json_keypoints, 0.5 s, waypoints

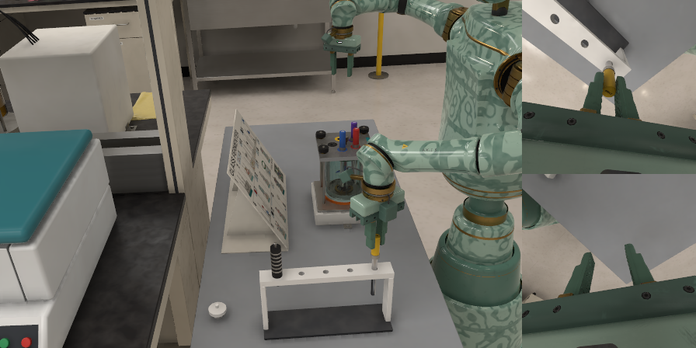R 389 -365 341, 0 0 -100, 88 -48 0, 44. L 412 418 234, 0 1 -100, -87 -49 0, 17. Base. Camera 616 1402 982, 3 -87 -50, -100 0 -6
{"right": {"points": [388.6, -364.9, 460.6, 360.6, -349.7, 340.5, 416.9, -380.6, 340.7]}, "left": {"points": [411.6, 416.7, 353.6, 395.9, 408.5, 233.5, 427.7, 426.5, 233.7]}, "base": [0.0, 0.0, 0.000]}

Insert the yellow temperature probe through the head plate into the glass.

{"right": {"points": [388.7, -365.3, 460.2, 360.8, -350.1, 340.1, 417.0, -381.0, 340.3]}, "left": {"points": [413.4, 399.8, 448.7, 404.3, 395.4, 328.7, 421.7, 405.3, 328.7]}, "base": [-0.1, 0.2, 0.001]}
